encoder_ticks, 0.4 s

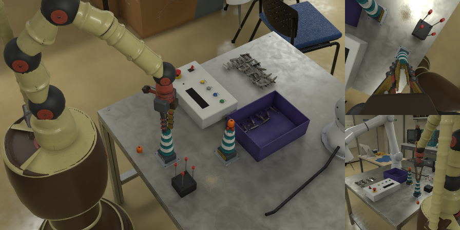R joints 18 -7 39 109 0 40 31, 435 -127 205, 0 0 -100, -75 -66 0, 14. Torso joints 252. Base. Camera 39 -1154 1498, 25 62 -74, 92 -39 -1
2248,1967,2486,3285,2050,2499,2403,14,252,0,0,2048

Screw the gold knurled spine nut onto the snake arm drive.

2247,1970,2486,3287,2047,2495,3021,10,252,0,0,2048
